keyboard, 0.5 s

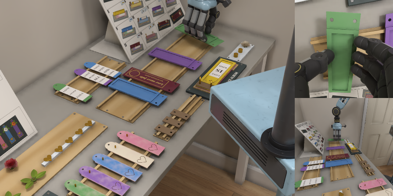R 197 779 1456, 0 100 0, -71 0 -70, 33, tips 0 -30 176, 30 26 178, 0 26 178, -30 26 178. Camera 853, 0 60 80, 100 1 0

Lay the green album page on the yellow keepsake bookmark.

> d7 r6 s126 e46 x15
